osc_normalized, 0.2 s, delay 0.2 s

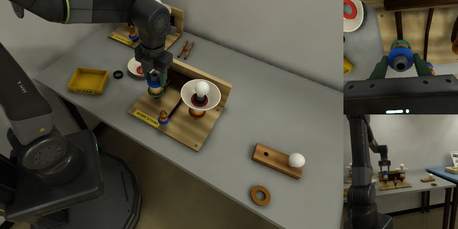R 439 112 136, 0 1 -100, 64 -77 0, 55. Camera 320 -379 661, 20 53 -83, 95 -32 2

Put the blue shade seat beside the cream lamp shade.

[-0.025, 0.035, 0.226, 0.000, 0.000, 0.000, 0.11]
